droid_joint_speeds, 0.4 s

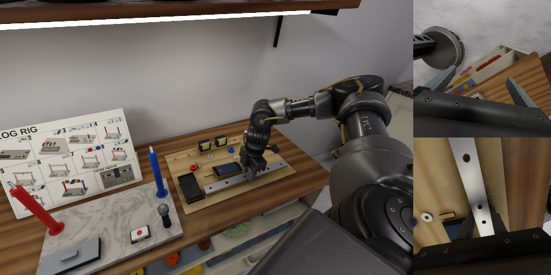R joints 99 71 -123 107 -65 -3 49, 409 -503 26, 1 2 -100, -96 27 -1, 33. L joints 144 64 -131 136 -81 21 93, 354 411 234, 0 0 -100, 89 46 0, 110. Torso joints 674. Base. Head -38 38. Camera 118 -53 623, 61 -49 -62, -62 -78 0

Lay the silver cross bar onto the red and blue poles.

[0.19, -0.01, 0.12, 0.20, -0.28, 0.08, 0.22, 1.00, 0.00, 0.01, 0.00, 0.00, 0.00, 0.00, -0.01, 0.00, 0.000, 0.000, 0.000, 0.000, 0.00, 0.00]
